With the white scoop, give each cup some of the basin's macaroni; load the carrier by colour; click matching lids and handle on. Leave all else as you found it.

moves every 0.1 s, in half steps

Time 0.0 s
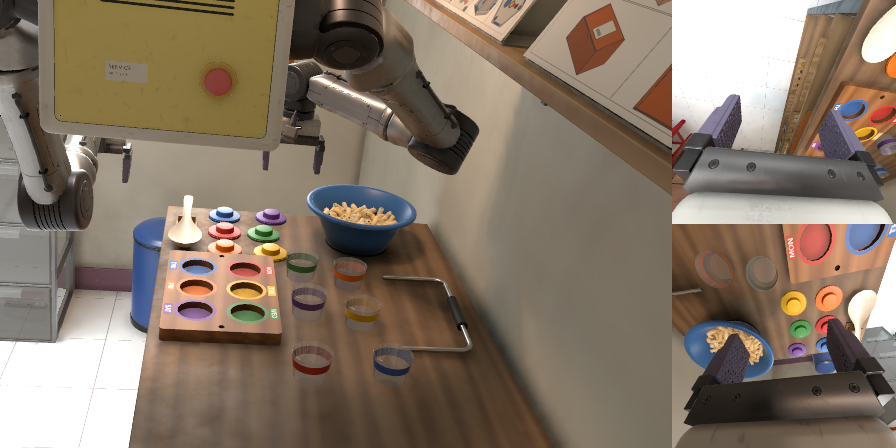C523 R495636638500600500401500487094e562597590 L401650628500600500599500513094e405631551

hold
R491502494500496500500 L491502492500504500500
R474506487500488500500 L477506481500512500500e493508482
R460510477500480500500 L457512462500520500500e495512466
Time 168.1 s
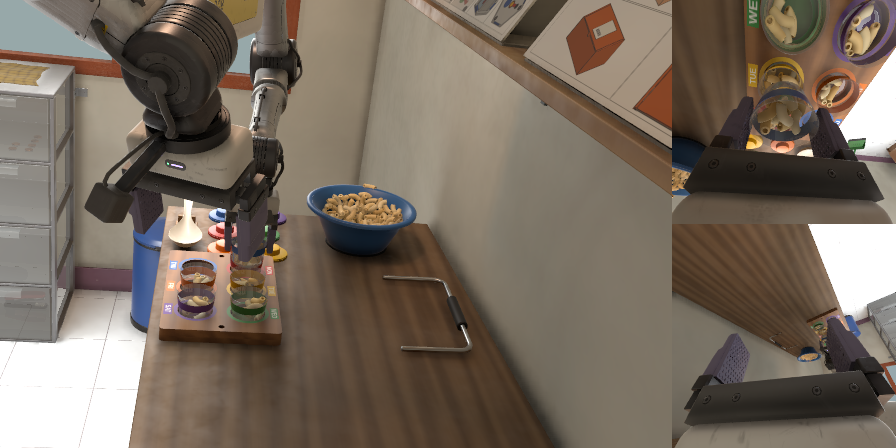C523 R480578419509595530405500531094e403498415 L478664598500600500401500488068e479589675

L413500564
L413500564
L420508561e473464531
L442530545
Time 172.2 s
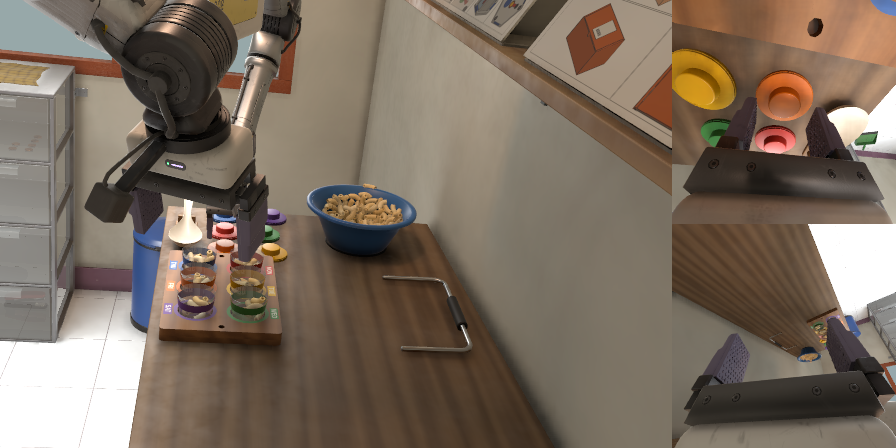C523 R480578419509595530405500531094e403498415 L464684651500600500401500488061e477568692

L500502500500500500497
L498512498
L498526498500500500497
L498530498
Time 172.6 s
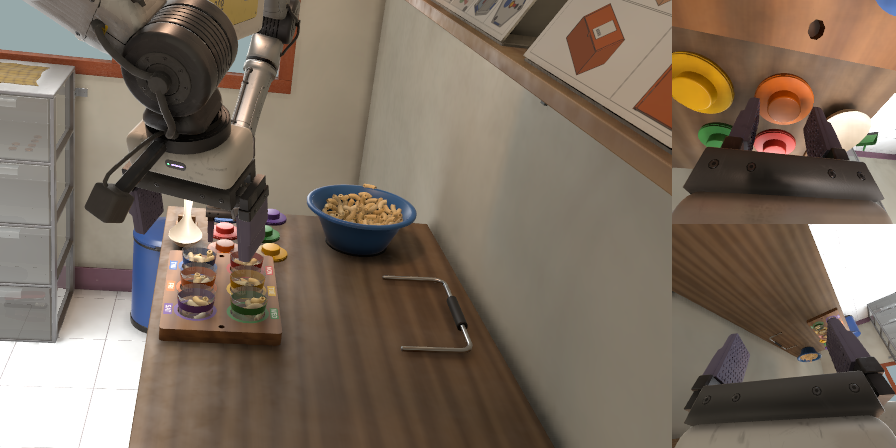C523 R480578419509595530405500531094e403498415 L464686651500600500401500488055e476570690

L500526500500500500497
L500516502
L500504500500500500497
hold
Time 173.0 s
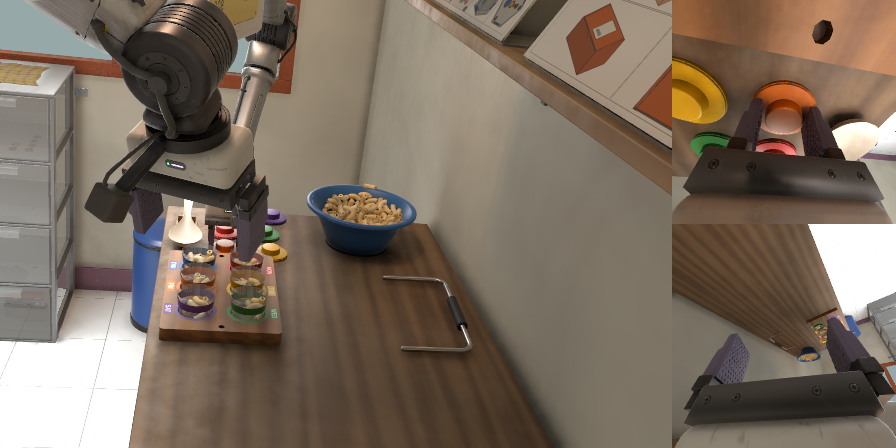C523 R480578419509595530405500531094e403498415 L464691651500600500401500488049e475573689

L500500500500500500497
hold
L500500500500500500497
hold
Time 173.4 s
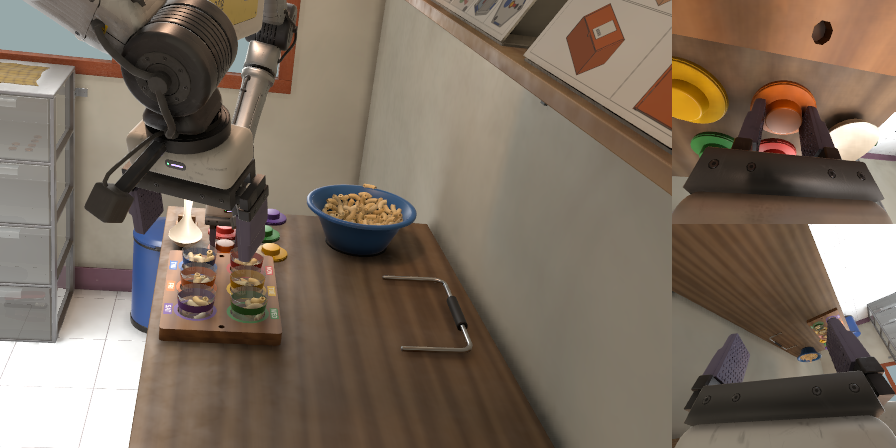C523 R480578419509595530405500531094e403498415 L464691651500600500401500488043e475573689

L500500500500500500497
hold
L500500500500500500497
hold
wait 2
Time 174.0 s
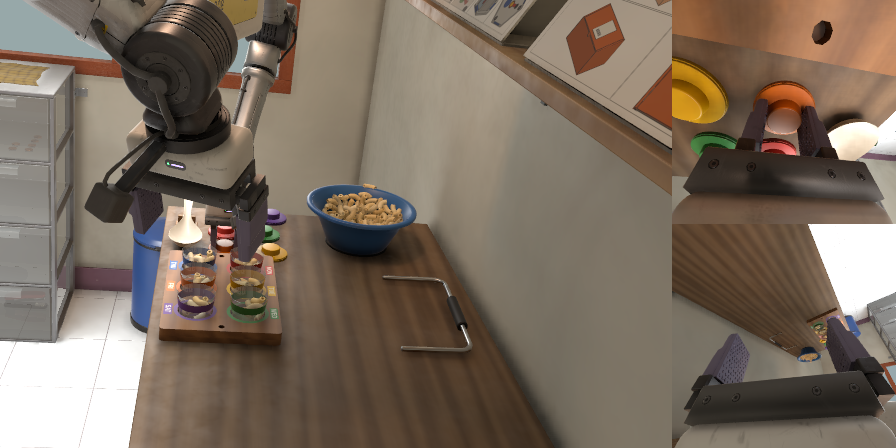C523 R480578419509595530405500531094e403498415 L464691651500600500401500488038e475573689

L500482500500500500497
L500460500500500500496
L502438502500500500508
L500424498
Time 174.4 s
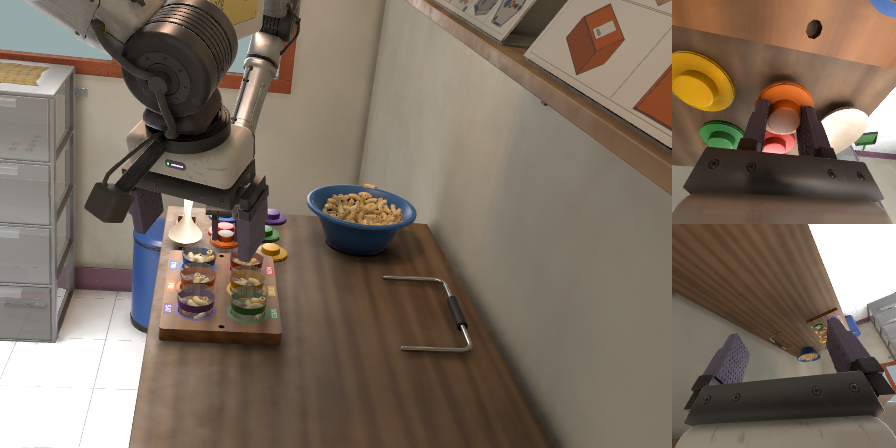C523 R480578419509595530405500531094e403498415 L464683651499600500401499488036e477567692

L498418481500500498508
L496424462
L493450435
L492476412
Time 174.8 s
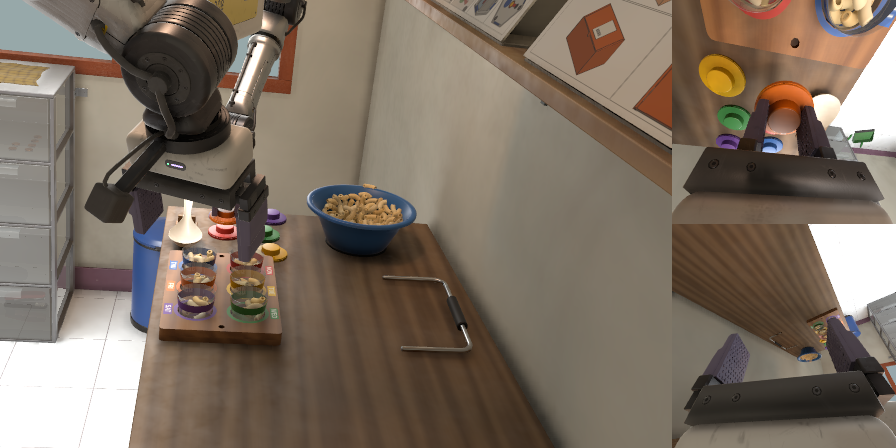C523 R480578419509595530405500531094e403498415 L464668645500600500401500488036e478561695

L488492398
L488498398e481568461
L490500400
L490502402
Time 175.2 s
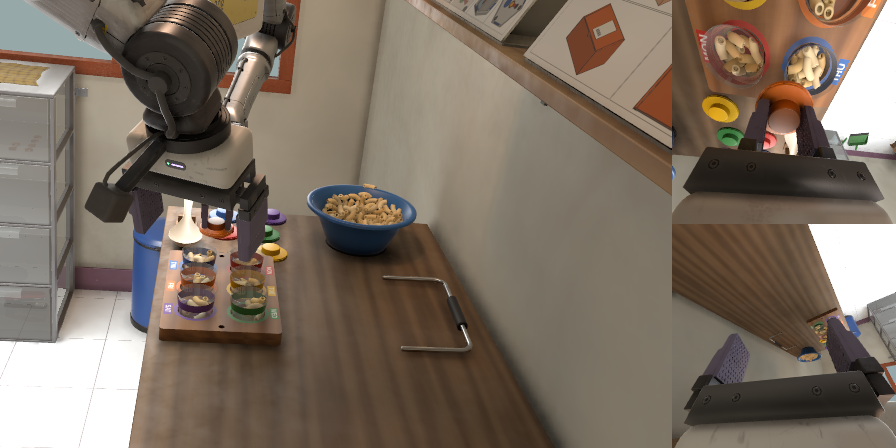C523 R480578419509595530405500531094e403498415 L461667624500600500401500488035e474575688

L488500401
L490500402
L491500406
L490502418
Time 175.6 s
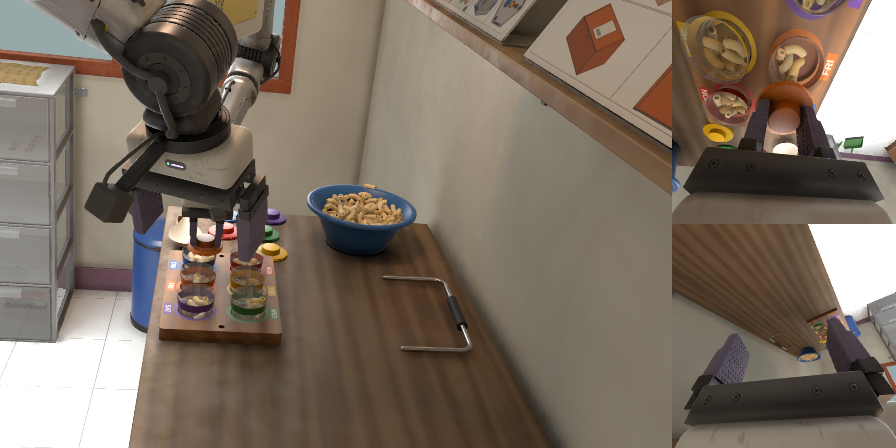C523 R480578419509595530405500531094e403498415 L459667600500600500401500488035e468589675

L492514447
L499524477
L501516494
hold
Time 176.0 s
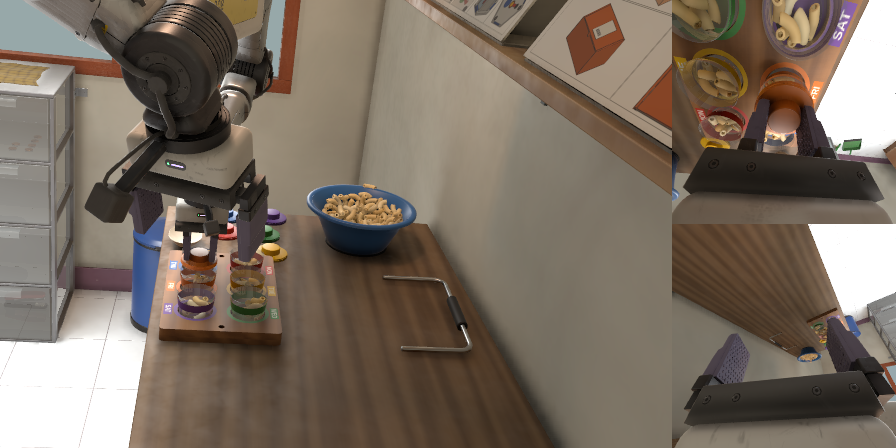C523 R480578419509595530405500531094e403498415 L458670593500600500401500488036e466595669

hold
L500500502500500500508
L500500502500500500508
L500500500500500500508
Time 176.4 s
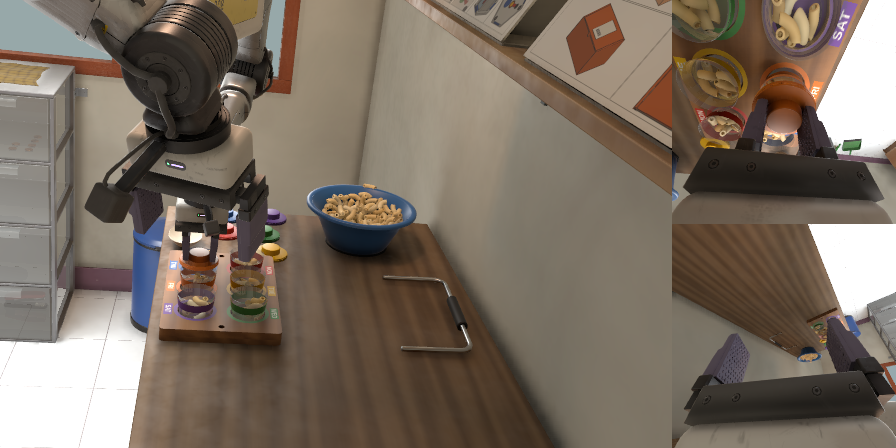C523 R480578419509595530405500531094e403498415 L458670593500600500401500488038e466594669

L500508500
L502522502500500500508
L502530502
L500530500
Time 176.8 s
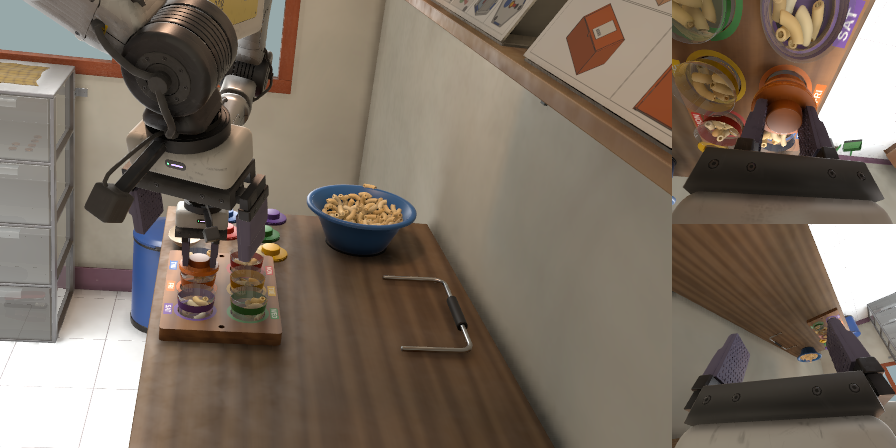C523 R480578419509595530405500531094e403498415 L458674593500600500401500488040e466595668

L500530500500500502508e506508489
L500528500e508508491
L500528502500500500508e504508491
L500528502
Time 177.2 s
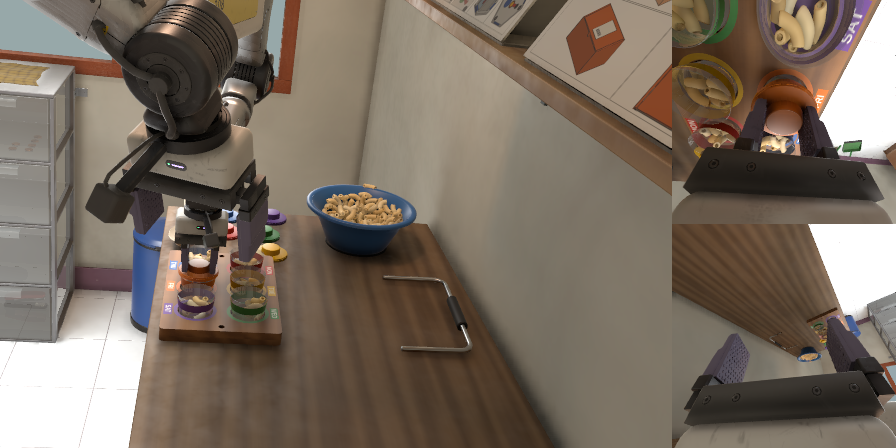C523 R480578419509595530405500531094e403498415 L458676593500600500401500488040e467596667

L500522502
L500514502
L500506502
L500500502
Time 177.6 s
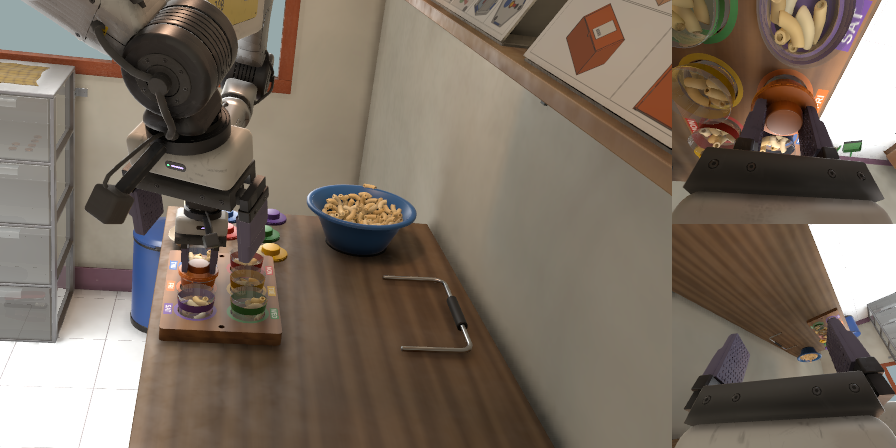C523 R480578419509595530405500531094e403498415 L458676593500600500401500488040e467596667

L500498502500500500514
L500498500
L500498500
hold
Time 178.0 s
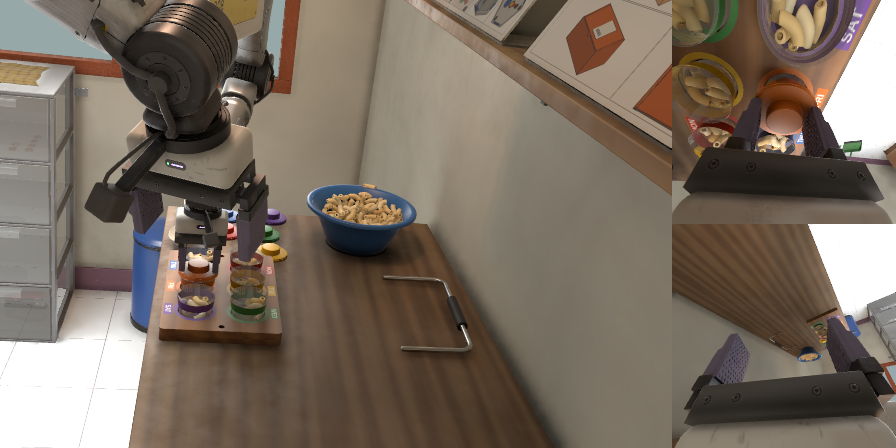C523 R480578419509595530405500531094e403498415 L458676593500600500401500488051e467596667

hold
hold
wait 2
L500478500
L505460507
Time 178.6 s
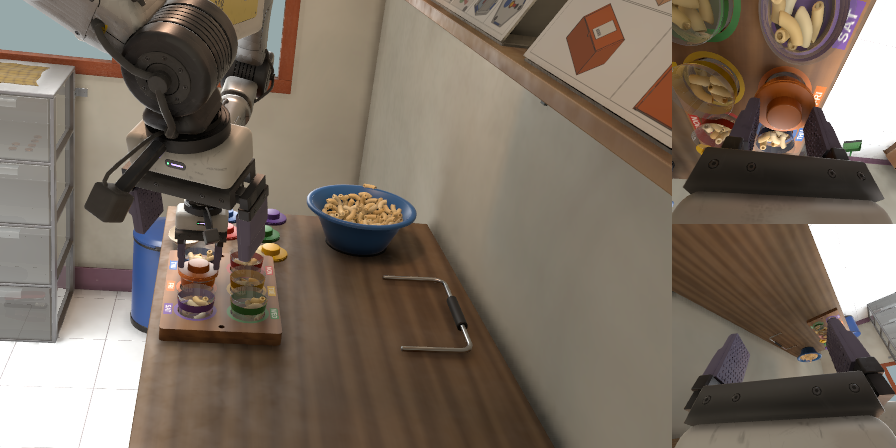C523 R480578419509595530405500531094e403498415 L458673593500600500401500488054e467595668

L519462537
L535474567
L545486587
L550496594
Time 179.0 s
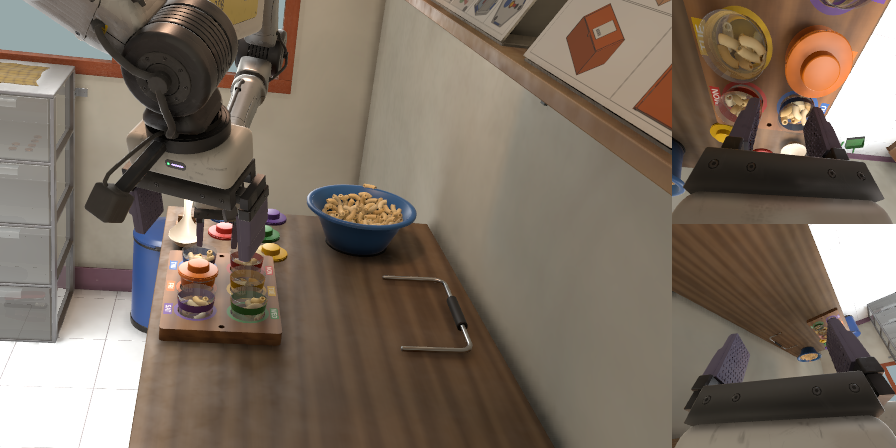C523 R480578419509595530405500531094e403498415 L466668608500600500401500488054e472586679

L552500596
L552500596
L552502596
L552502596
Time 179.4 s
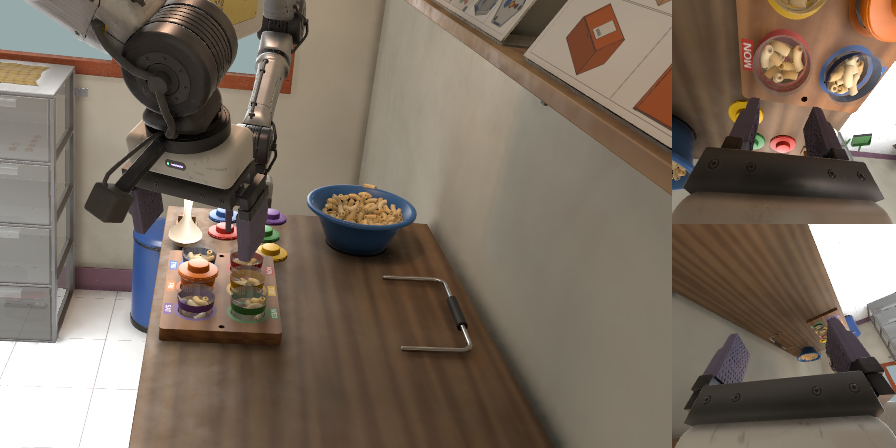C523 R480578419509595530405500531094e403498415 L477668629500600500401500488054e481570690

L552502596
L550504596
L545514587
L538530575
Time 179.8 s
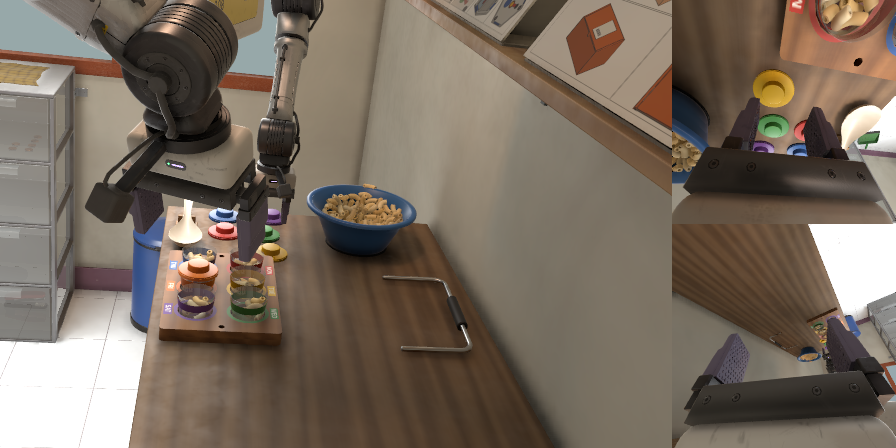C523 R480578419509595530405500531094e403498415 L487670649500600500401500488054e487558696

L523550546
L510564518
L502560502
L500544498
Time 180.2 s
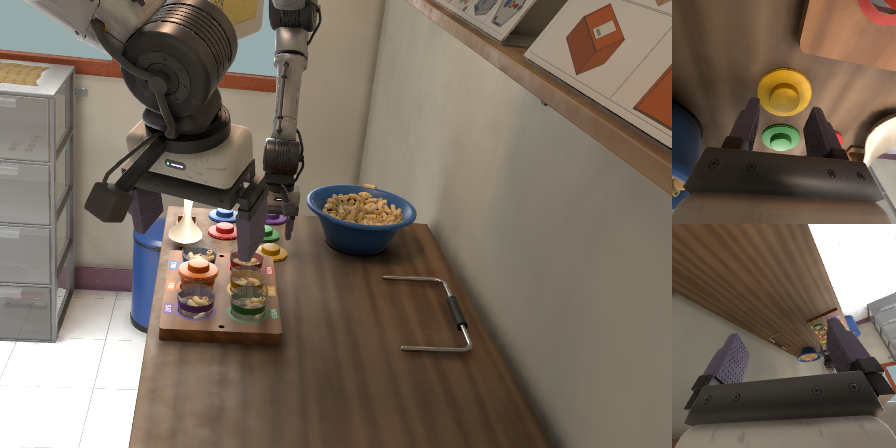C523 R480578419509595530405500531094e403498415 L490683653500600499401500488054e486564693

L500522500
hold
hold
hold
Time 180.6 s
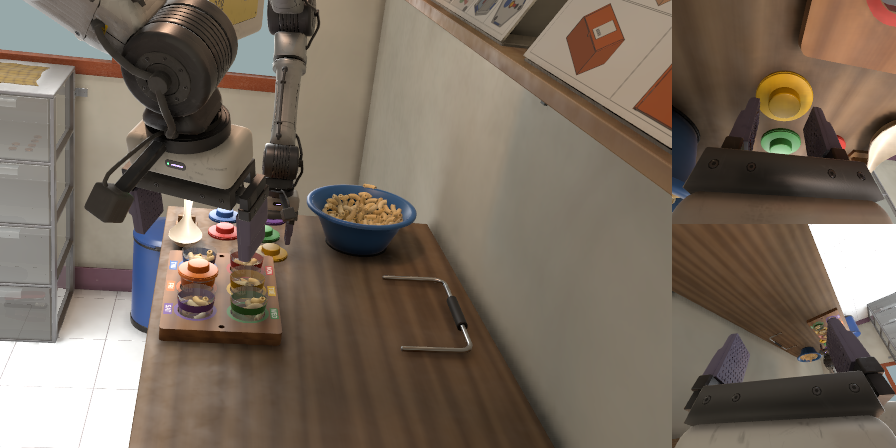C523 R480578419509595530405500531094e403498415 L490684653500600500401500488054e486566692

L500514500500500500497
L500528500500500500496
L498532500e503524486
L498526500
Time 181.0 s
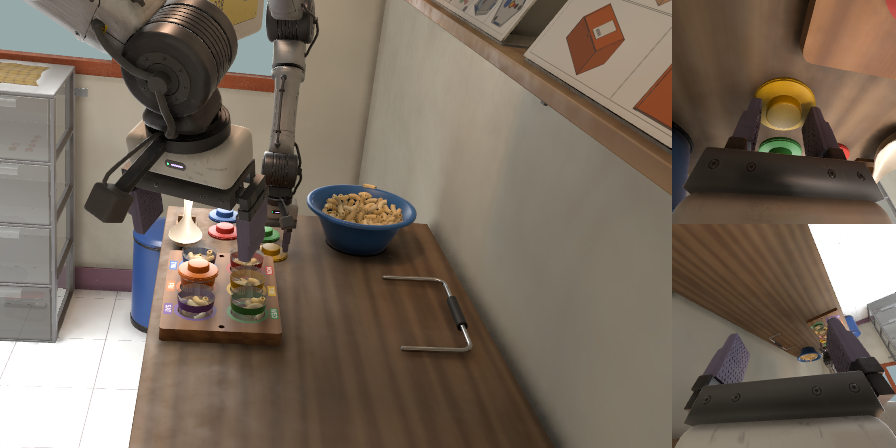C523 R480578419509595530405500531094e403498415 L489690653500600500401500488050e486570690

L500514500500500500497
hold
hold
L500500502502500500497
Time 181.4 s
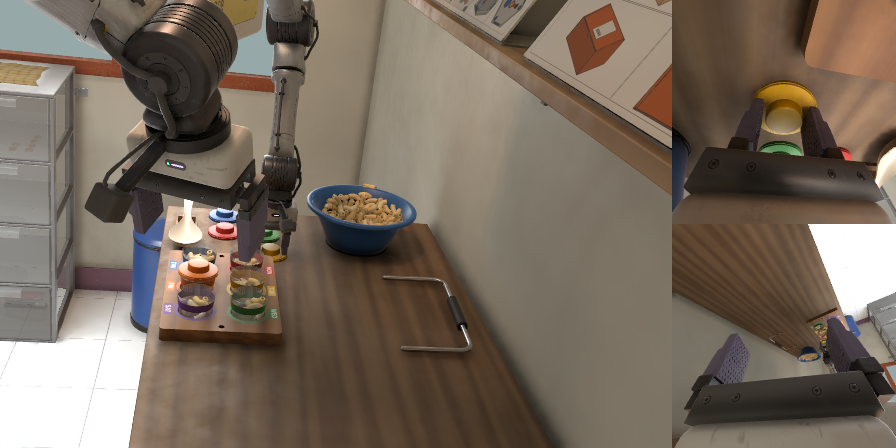C523 R480578419509595530405500531094e403498415 L489691653500600499401500488047e486571689

hold
L500500500500500500497
hold
L500500500500500500497
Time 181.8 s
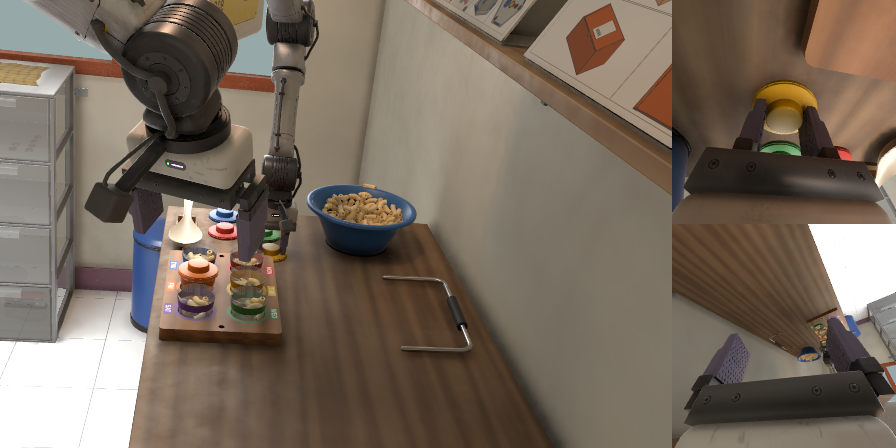C523 R480578419509595530405500531094e403498415 L489691653500600500401500488041e486571689

hold
hold
hold
L500482500500500500497
L500462500500500500496
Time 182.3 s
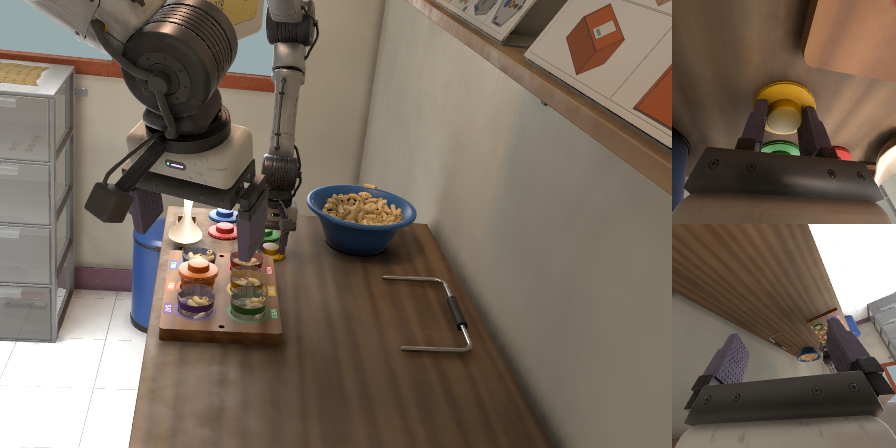C523 R480578419509595530405500531094e403498415 L489689653500600500401500488038e486570690

L502438502500500500508
L500424498
L499418484500498500508
L496424462
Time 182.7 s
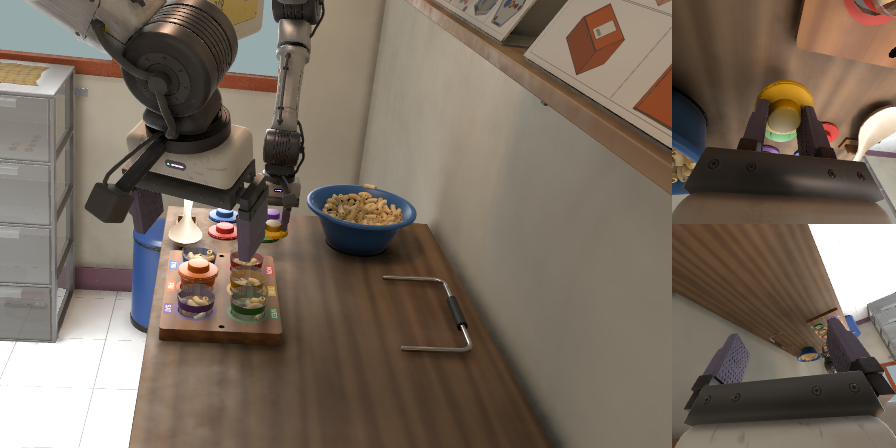C523 R480578419509595530405500531094e403498415 L489674652500600500401500487036e488559695

L491450435
L490476412
L488492400
L488498400
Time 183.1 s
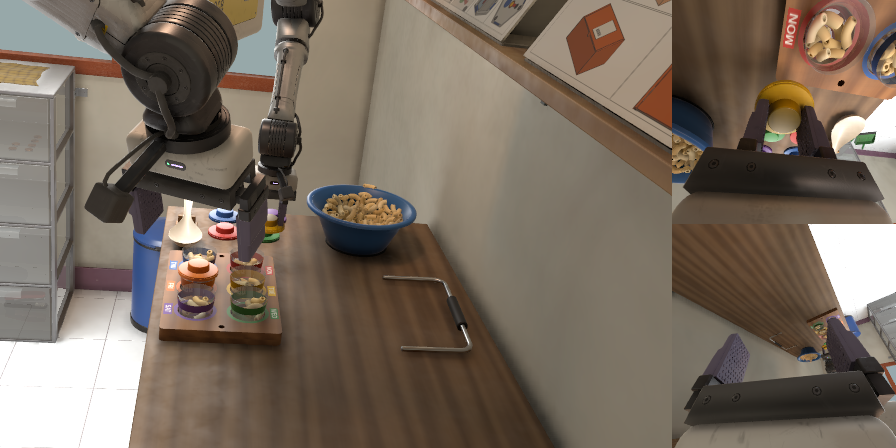C523 R480578419509595530405500531094e403498415 L487667635500600500401500487036e487563693

L488500401
L488500401
L488500401
L487500403
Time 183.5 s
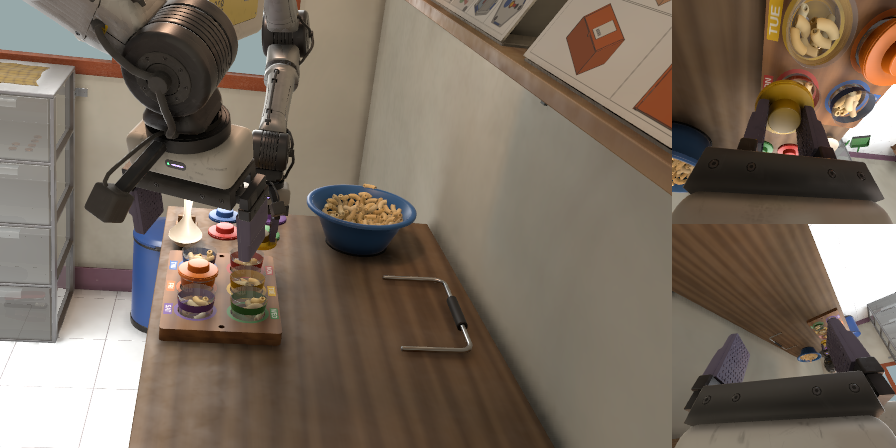C523 R480578419509595530405500531094e403498415 L485667616500600500401500487036e484579684

L486500407e494566442
L488504418
L494514448
L496522479
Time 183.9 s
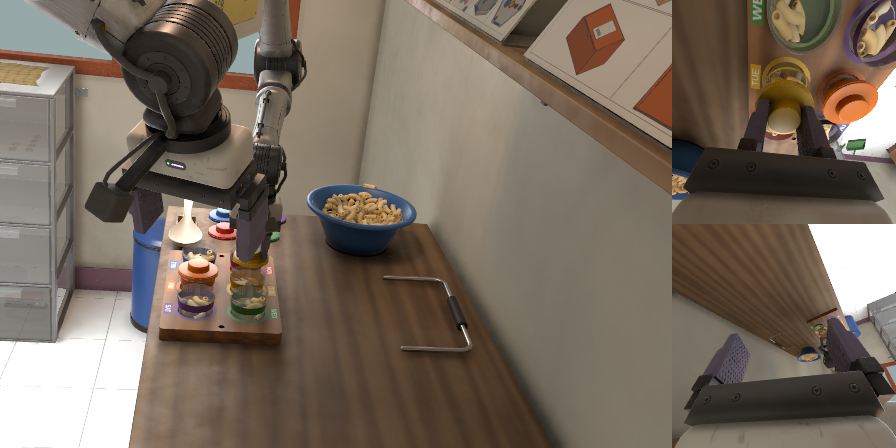C523 R480578418509595529405500531094e403498415 L482668597500600500401500487036e482591673

L499516496
L500506500
hold
hold
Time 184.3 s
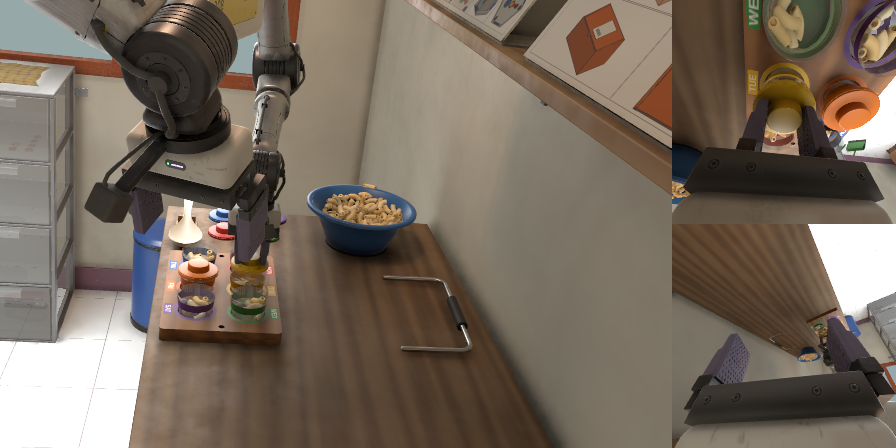C523 R480578419509595530405500531094e403498415 L482670596500600500401500487038e482592671

L500514502500502500508
L498528502
L498532500500500500508
L500530500
